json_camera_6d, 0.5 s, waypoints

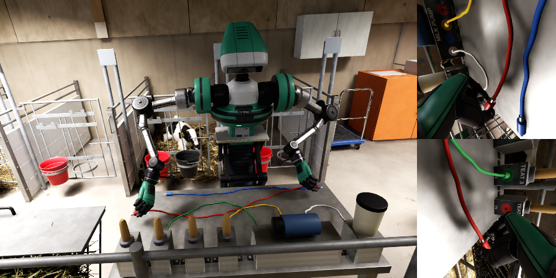R -306 319 1071, -63 75 21, 37 52 -77, 4, tips 15 33 124, 15 61 126, 7 44 67, -10 40 59, -22 40 53. L 516 233 1187, 78 62 9, 39 -59 71, 5, tips 15 -32 124, 16 -59 126, 7 -44 65, -9 -41 57, -21 -41 52. Base. Camera 771, -5 -91 -41
{"right": {"position": [-0.306, 0.319, 1.071], "rotation": [0.686, 0.406, 0.605, 0.367, 0.524, -0.768], "gripper": 0.004, "thumb": [0.015, 0.033, 0.124], "index": [0.015, 0.061, 0.126], "middle": [0.007, 0.044, 0.067], "ring": [-0.010, 0.040, 0.059], "little": [-0.022, 0.040, 0.053]}, "left": {"position": [0.516, 0.233, 1.187], "rotation": [-0.493, 0.519, 0.699, 0.386, -0.589, 0.710], "gripper": 0.005, "thumb": [0.015, -0.032, 0.124], "index": [0.016, -0.059, 0.126], "middle": [0.007, -0.044, 0.065], "ring": [-0.009, -0.041, 0.057], "little": [-0.021, -0.041, 0.052]}, "base": [0.000, 0.000, 0.000]}

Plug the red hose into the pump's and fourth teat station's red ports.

{"right": {"position": [-0.299, 0.305, 1.042], "rotation": [0.452, 0.174, 0.875, 0.716, 0.514, -0.473], "gripper": 0.000, "thumb": [0.018, 0.059, 0.113], "index": [0.020, 0.034, 0.113], "middle": [0.007, 0.045, 0.063], "ring": [-0.010, 0.042, 0.056], "little": [-0.022, 0.041, 0.051]}, "left": {"position": [0.392, 0.233, 1.145], "rotation": [-0.228, 0.266, 0.937, 0.655, -0.670, 0.350], "gripper": 0.000, "thumb": [0.019, -0.063, 0.111], "index": [0.021, -0.029, 0.111], "middle": [0.007, -0.045, 0.063], "ring": [-0.010, -0.044, 0.056], "little": [-0.021, -0.042, 0.051]}, "base": [0.000, 0.000, 0.000]}
